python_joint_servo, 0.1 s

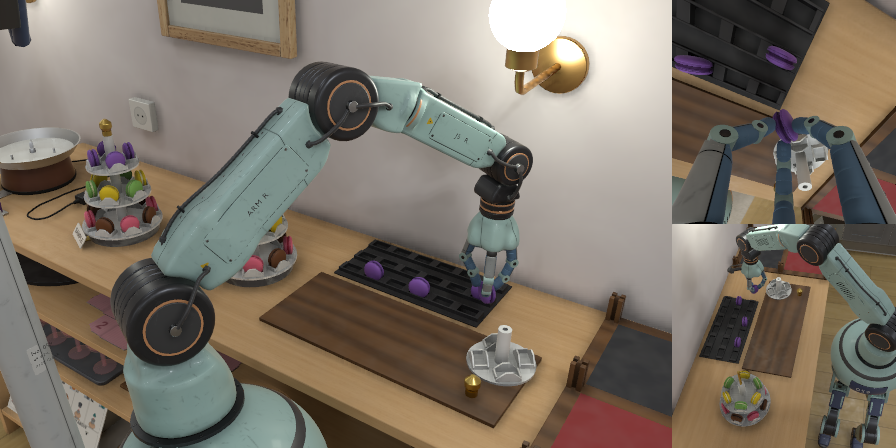R joints 115 48 78 9 60 66, -268 -546 946, 1 2 -100, -99 10 -1, 23, tips 0 -19 147, 16 10 147, -17 10 146. Torso joints 263. Base. Camera -681 469 1656, 53 -70 -48, -80 -59 -1
arm.servo_j([2.001, 0.834, 1.358, 0.161, 1.039, 1.151])
arm.gripper.move(0.023)
arm.move_thumb(0.000, -0.019, 0.147)
arm.move_index(0.016, 0.010, 0.147)
arm.move_middle(-0.017, 0.010, 0.146)
torso.move(0.263)
base.move(0.000, 0.000, 0.000)

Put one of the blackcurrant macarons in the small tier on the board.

arm.servo_j([2.087, 0.858, 1.329, 0.154, 1.056, 1.170])
arm.gripper.move(0.008)
arm.move_thumb(0.000, -0.016, 0.145)
arm.move_index(0.011, 0.006, 0.145)
arm.move_middle(-0.013, 0.009, 0.145)
